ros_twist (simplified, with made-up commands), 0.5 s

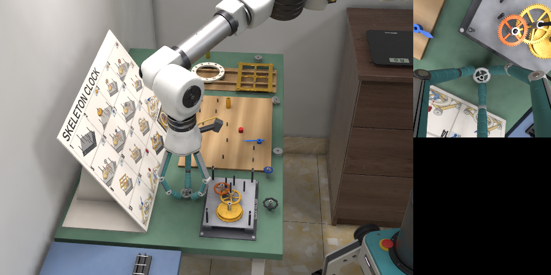R 698 38 27, 0 0 -100, 24 97 -1, 25, tips 0 -20 199, 16 9 199, -16 9 200. Base. Camera 770 931 946, -10 -76 -65, -99 15 -2

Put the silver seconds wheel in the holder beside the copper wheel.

twist: {linear: {x: -0.022, y: 0.001, z: 0.040}, angular: {x: 0.00, y: 0.00, z: 0.42}}
gripper: {position: 0.010}
thumb: {thumb_x: 0.000, thumb_y: 0.002, thumb_z: 0.002}
index: {index_x: -0.002, index_y: 0.000, index_z: -0.001}
middle: {middle_x: 0.000, middle_y: 0.000, middle_z: 0.000}
cmd_vel: {linear: {x: 0.000, y: 0.000}, angular: {z: 0.000}}
